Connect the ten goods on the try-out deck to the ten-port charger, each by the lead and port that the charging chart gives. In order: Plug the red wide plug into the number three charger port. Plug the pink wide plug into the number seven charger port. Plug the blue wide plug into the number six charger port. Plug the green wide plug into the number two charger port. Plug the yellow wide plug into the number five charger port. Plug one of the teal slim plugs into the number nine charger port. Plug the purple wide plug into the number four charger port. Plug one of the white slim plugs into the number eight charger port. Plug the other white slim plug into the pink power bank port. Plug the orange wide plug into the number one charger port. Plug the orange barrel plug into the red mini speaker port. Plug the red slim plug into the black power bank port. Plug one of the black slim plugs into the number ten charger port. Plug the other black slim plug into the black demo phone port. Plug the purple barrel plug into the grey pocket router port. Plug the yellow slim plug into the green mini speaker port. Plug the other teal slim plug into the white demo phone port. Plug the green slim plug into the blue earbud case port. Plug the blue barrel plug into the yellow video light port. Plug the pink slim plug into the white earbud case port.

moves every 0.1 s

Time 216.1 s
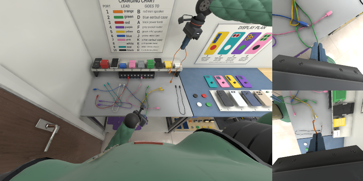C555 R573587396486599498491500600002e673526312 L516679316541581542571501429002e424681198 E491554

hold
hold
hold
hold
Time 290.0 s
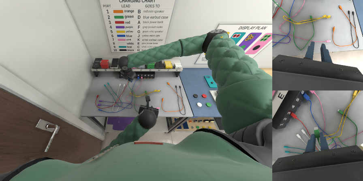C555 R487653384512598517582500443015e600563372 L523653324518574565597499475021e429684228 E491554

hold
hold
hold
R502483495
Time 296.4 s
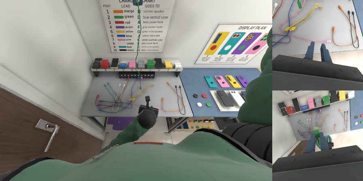C555 R501527374500598521600500500015e621502355 L522653324518574565597499475021e428684229 E491554

hold
hold
hold
hold
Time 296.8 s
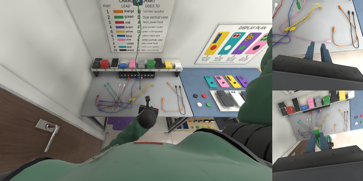C555 R501527374500598521600500500015e621502355 L522653324518574565597499475021e428684229 E491554

hold
hold
hold
hold
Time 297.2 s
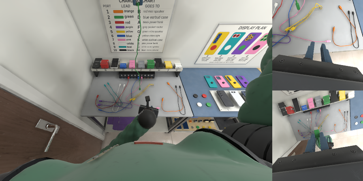C555 R501527374500598521600500500015e621502355 L522653324518574565597499475021e428684229 E491554

hold
hold
hold
hold
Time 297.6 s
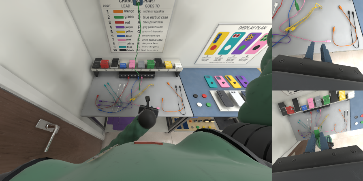C555 R501527374500598521600500500015e621502355 L522653324518574565597499475021e428684229 E491554

hold
hold
hold
hold
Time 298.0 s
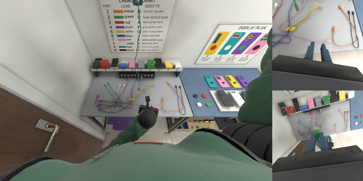C555 R501527374500598521600500500015e621502355 L522653324518574565597499475021e428684229 E491554

hold
hold
hold
hold
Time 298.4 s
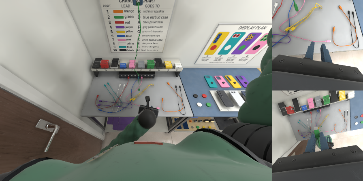C555 R501527374500598521600500500015e621502355 L522653324518574565597499475021e428684229 E491554

hold
hold
hold
hold
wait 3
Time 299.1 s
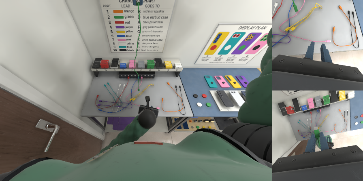C555 R501527374500598521600500500015e621502355 L522653324518574565597499475021e428684229 E491554

hold
hold
R505503495
R511507492
R518511489499500500500
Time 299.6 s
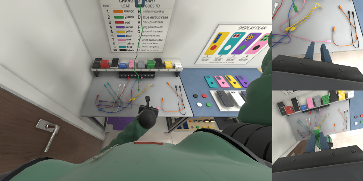C555 R503529373500598521600500500015e625503354 L522653324518574565597499475021e429684229 E491554

R521513487
R523515486498500500500
R523515486498500500500e524514488
R526514484498500500500e528514484
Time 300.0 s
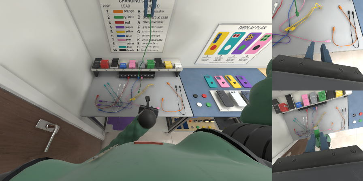C555 R513535368500598519600500500015e634508349 L522653324518574565597499475021e428684229 E491554

R530512482e532515480
R534510481
R533506481
R528503483
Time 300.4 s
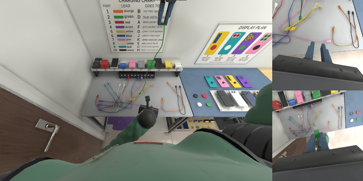C555 R527540361499598518600500500015e648514340 L522653324518574565597499475021e428684229 E491554

R524500486
R520499488
R518498488
R515498490
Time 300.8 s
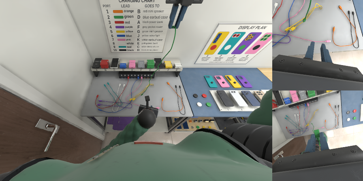C555 R537540356500598518600500500015e656517332 L522653324518574565597499475021e428684229 E491554

R511498492
R506499495
hold
hold
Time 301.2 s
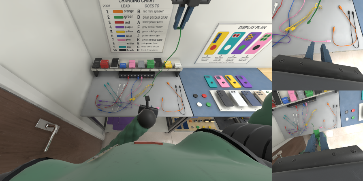C555 R540540355500598518600500500015e659518330 L522653324518574565597499475021e428684230 E491554

R498498499
hold
hold
R499498497
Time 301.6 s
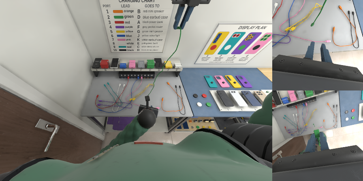C555 R540540355500598518600500500015e659518330 L522653324518574565597499475021e428684229 E491554

hold
hold
hold
hold
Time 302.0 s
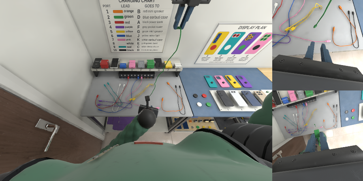C555 R540540355500598518600500500015e659518330 L522653324518574565597499475021e428684229 E491554

R491514497e500504503
R483530495e494507510
R475540493e488511518
R470542492e483511522
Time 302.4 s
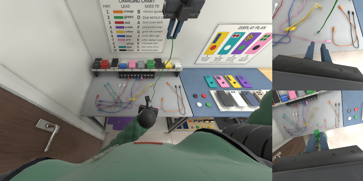C555 R534551354500598518600500500015e656520334 L522653325518574565597499475021e427684229 E491554

R466542491e477510526
R464539490e473510529
R463537489e468511531
R462538490e466511531
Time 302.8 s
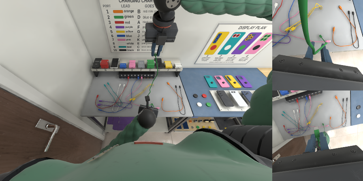C555 R520569350500598518600500500015e643523347 L522653324518574565597499475021e428684229 E491554

R462537491
R461537492 L500499499500500500497
R461537493501500500500
R460537495502500500500
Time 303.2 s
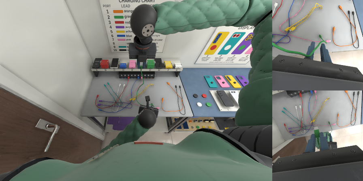C555 R504586347501598518600499500015e625528361 L522653324517574565597499475018e428684229 E491554

R461537499503500501500
R462538502504500501500e459520522
R463538507505500500500e459520520
R465537512505499500500e462521516
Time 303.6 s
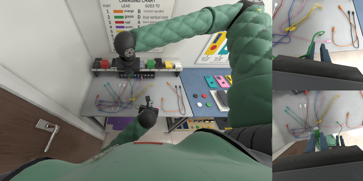C555 R488602348500597523600500500015e606536371 L523653324517574565597499475018e429684229 E491554

R468540518505499500500e469525513 L499498498501500500503e500500503
R474540523506500501500e476525509 L499498499501500500503e499498502
R482540528506500501500e485524506 L500499499500500500503e499497502
R489542531506500500500e493524503 Le500499504
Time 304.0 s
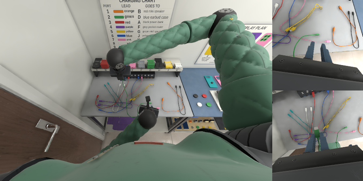C555 R477620358500595530600500501015e595546375 L523653324517574565597499475021e429684229 E491554

R496539534506500500500e499523500 Le499500504
R500539536506500500500e503523499
R503538537506500501500e506519498
R505539537506500500500 Le501500501
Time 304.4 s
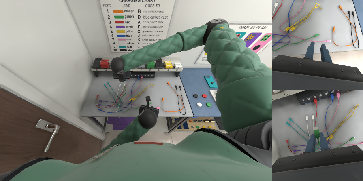C555 R476637373500593537600500500015e595554375 L523652324517574565597499475021e429684230 E491554

R507537538506500500500
R508536539506500500500
R505538538505500500500
R499537536504500500500e494520500
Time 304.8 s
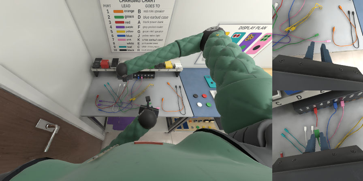C555 R478654389500590544600500500015e596563374 L523653324517574565597499475021e429684229 E491554

R489538534503500500500e483522502
R481537532503500500500e475524503
R482535531e475524502
R487533530e480520501
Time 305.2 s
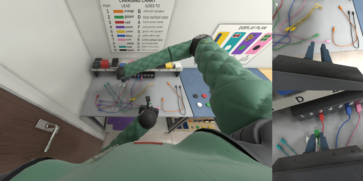C555 R472671403500588547600500500015e587572375 L523653324517574565597499475021e429684229 E491554

R495525525
R499517519
R501507511
hold
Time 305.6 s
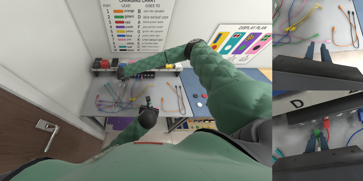C555 R471680411500588547600500500015e584576375 L523653324517574565597499475021e429684229 E491554

hold
hold
R499499499
hold
hold
